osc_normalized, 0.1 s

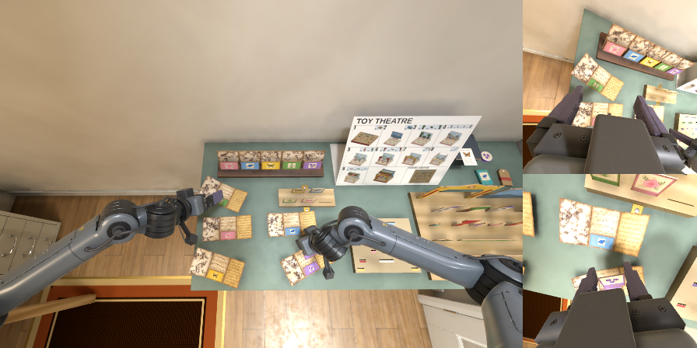R 287 -155 83, 13 9 -99, 41 -91 -3, 49. L 412 179 189, 50 -27 -82, -1 -95 31, 94. Base. Head 0 69. Camera 216 0 891, 36 0 -93, 0 -100 0

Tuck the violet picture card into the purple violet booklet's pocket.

[-0.030, 0.023, -0.040, -0.050, 0.065, 0.016, 0.00, 0.000, 0.000, 0.000, 0.000, 0.000, 0.000, -1.00, 0.000, 0.000, 0.000, 0.000, 0.000]
